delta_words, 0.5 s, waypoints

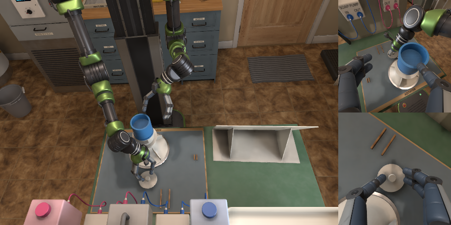R -208 1094 463, 11 88 -46, -81 -19 -56, 36, tips 0 -27 145, 12 26 147, -12 26 147. L -140 867 655, -32 65 -69, -87 9 49, 97, tips 0 58 146, 12 -56 146, -12 -56 146. Base. Camera 1983, -7 80 60, 100 9 0

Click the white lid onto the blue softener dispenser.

R near 1 tipaway 0 open 1t500500500i500500501m500500501 L right 86 down 60 away 23 tipaway 0 close 1t500500500i500500500m500500500 B500500500
